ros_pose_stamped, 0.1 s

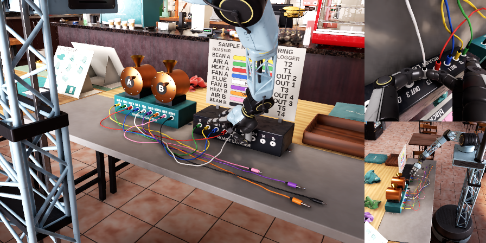R 678 -221 54, 35 53 -78, -5 84 54, 4, tips 0 -16 159, 30 105 172, 0 11 161, -30 95 176. Base. Camera -430 -819 586, 73 57 -36, 62 -78 3
pose: {position: {x: 0.6784, y: -0.2213, z: 0.0543}, orientation: {x: 0.026, y: 0.942, z: 0.284, w: 0.177}}
gripper: {position: 0.0036}
thumb: {thumb_x: 0.0000, thumb_y: -0.0156, thumb_z: 0.1589}
index: {index_x: 0.0303, index_y: 0.1046, index_z: 0.1725}
middle: {middle_x: 0.0000, middle_y: 0.0113, middle_z: 0.1606}
ring: {ring_x: -0.0303, ring_y: 0.0945, ring_z: 0.1762}
base: {forward: 0.0000, left: 0.0000, turn_left: 0.000}

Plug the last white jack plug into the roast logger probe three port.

pose: {position: {x: 0.6799, y: -0.2204, z: 0.0541}, orientation: {x: 0.026, y: 0.942, z: 0.284, w: 0.178}}
gripper: {position: 0.0000}
thumb: {thumb_x: 0.0000, thumb_y: -0.0106, thumb_z: 0.1554}
index: {index_x: 0.0303, index_y: 0.1061, index_z: 0.1720}
middle: {middle_x: 0.0000, middle_y: 0.0033, middle_z: 0.1566}
